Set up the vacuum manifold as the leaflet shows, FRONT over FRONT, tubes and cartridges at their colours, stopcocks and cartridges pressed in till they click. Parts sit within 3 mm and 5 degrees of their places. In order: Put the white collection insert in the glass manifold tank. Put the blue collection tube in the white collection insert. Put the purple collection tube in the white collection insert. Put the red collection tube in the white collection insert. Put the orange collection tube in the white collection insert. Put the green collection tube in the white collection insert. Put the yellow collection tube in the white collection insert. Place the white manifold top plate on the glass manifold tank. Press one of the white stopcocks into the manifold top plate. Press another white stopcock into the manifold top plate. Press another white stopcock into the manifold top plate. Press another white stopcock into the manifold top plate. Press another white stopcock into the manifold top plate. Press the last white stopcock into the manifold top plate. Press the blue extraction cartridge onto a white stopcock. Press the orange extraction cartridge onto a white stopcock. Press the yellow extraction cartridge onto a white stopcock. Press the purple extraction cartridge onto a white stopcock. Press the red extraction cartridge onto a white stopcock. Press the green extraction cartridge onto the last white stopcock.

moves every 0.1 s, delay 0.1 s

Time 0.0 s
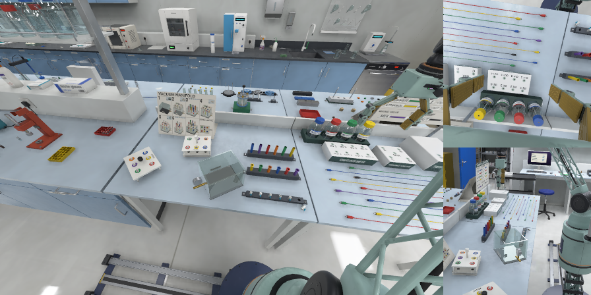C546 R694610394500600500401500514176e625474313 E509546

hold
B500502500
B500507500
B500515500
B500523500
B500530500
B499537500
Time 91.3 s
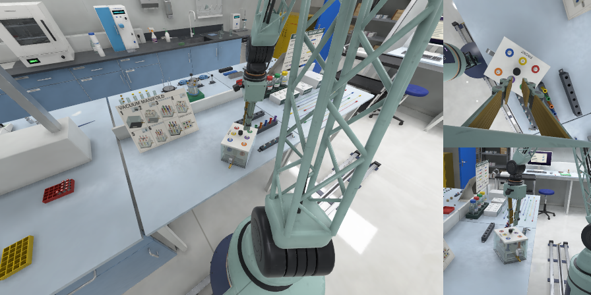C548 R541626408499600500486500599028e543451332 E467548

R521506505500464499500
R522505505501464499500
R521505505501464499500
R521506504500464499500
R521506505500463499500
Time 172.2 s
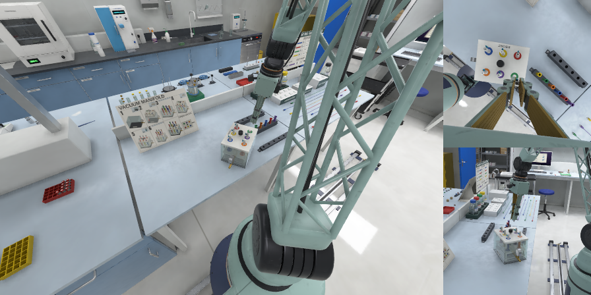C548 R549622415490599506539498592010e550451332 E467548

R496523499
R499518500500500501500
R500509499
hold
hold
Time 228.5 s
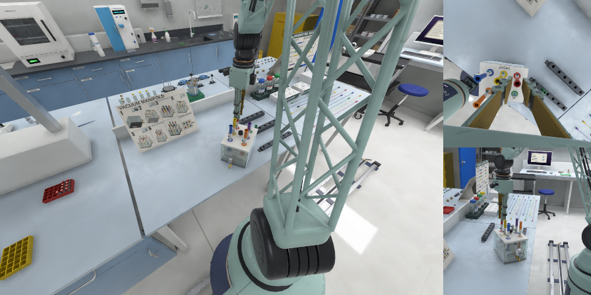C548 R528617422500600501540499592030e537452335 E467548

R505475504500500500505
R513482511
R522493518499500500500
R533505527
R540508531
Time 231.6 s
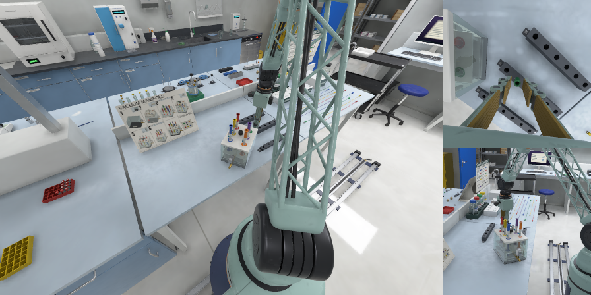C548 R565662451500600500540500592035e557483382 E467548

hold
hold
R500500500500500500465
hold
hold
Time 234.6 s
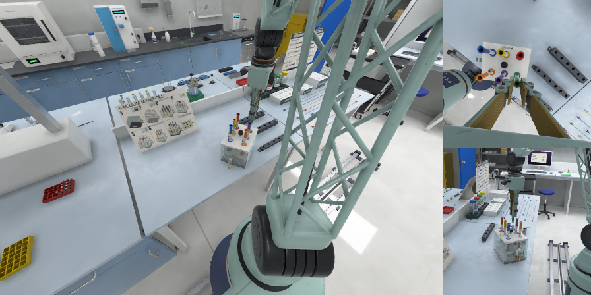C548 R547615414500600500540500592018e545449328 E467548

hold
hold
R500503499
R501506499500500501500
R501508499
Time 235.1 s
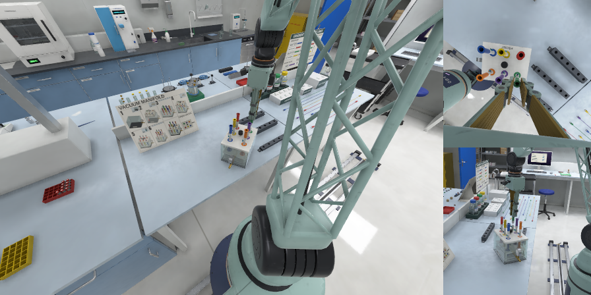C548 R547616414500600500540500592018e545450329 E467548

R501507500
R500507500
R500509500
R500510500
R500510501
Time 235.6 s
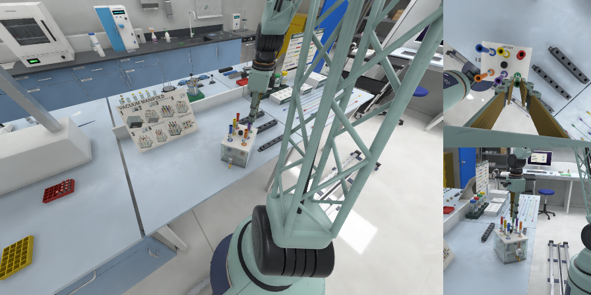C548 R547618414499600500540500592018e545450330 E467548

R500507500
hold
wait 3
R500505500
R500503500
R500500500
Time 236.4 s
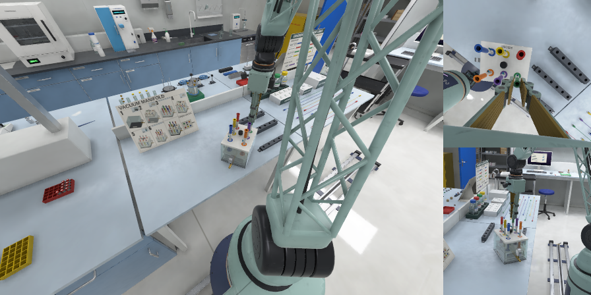C548 R547619414499600500540500592018e545450331 E467548

R500498499
hold
hold
hold
hold
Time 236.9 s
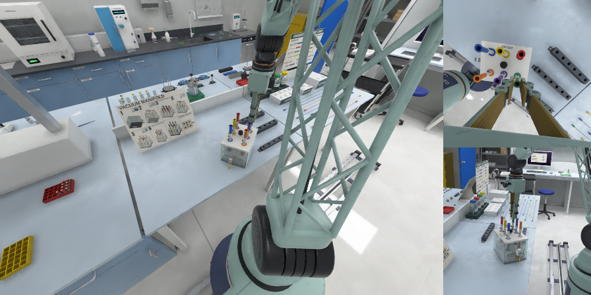C548 R547619414499600501540500592018e545450330 E467548

hold
R500501500
R500502500500500500512
hold
hold
hold
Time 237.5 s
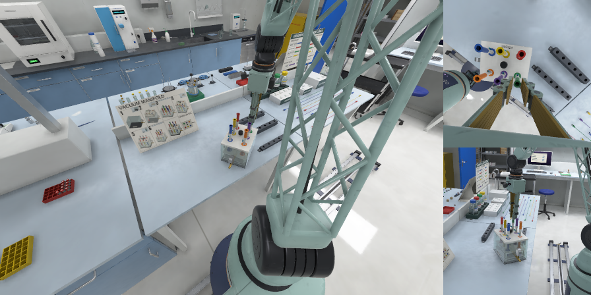C548 R547619414499600501540500592030e545450331 E467548

hold
R500496500
R500490500
R500479499
R500471498500500500540
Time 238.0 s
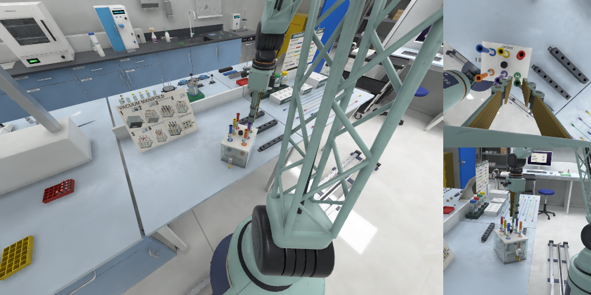C548 R547616414499600501540500592030e545450329 E467548

R500465490
R500465481
R500470475499500499500
R500477474
R499486481
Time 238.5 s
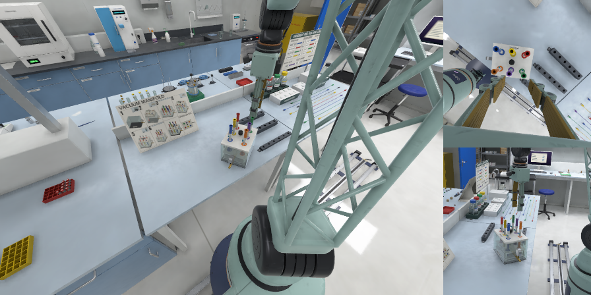C548 R547600406500600502540499592070e545445313 E467548

R500491487
R500496495
hold
hold
hold
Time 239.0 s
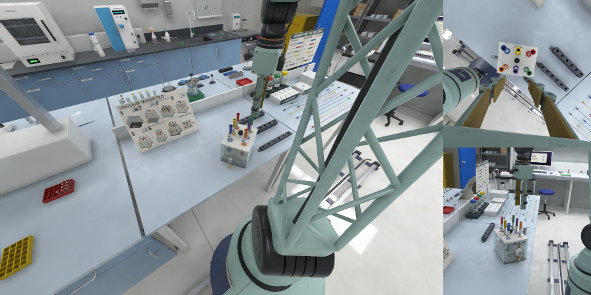C548 R547596401500600501540499592070e544443305 E467548

hold
hold
hold
hold
hold
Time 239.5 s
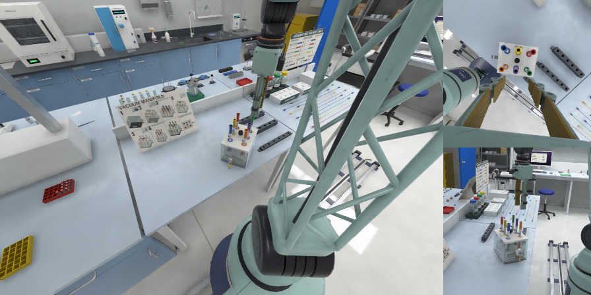C548 R547597401500600500540500592070e544443306 E467548

hold
hold
hold
hold
hold
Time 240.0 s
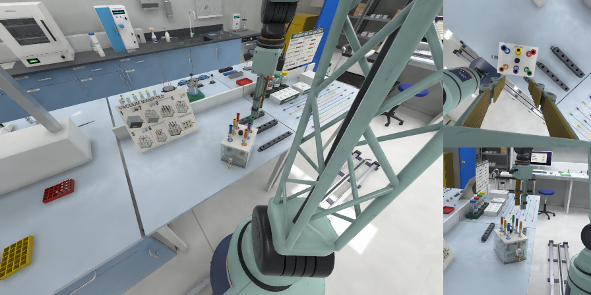C548 R547597401500600500540500592070e544443306 E467548

done
